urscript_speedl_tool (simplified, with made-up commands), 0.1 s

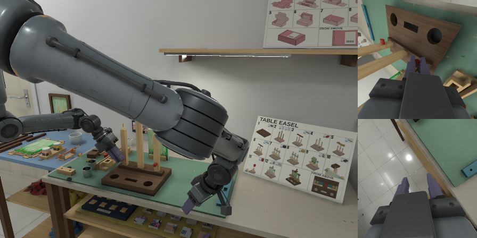R 46 504 679, -37 85 37, 71 0 70, 49. L -276 503 1022, 59 81 -7, -77 58 27, 15. Base. Camera 605, 0 29 96, 100 0 0

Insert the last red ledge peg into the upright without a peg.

right: speedl(in_tool([0.000, 0.000, 0.000, 0.00, 0.00, 0.00]), a=5)
right: rq_move(121)
left: speedl(in_tool([-0.039, 0.004, 0.005, 0.40, 0.04, -0.08]), a=5)
left: rq_move(255)
set_base([0.000, 0.000, 0.00])
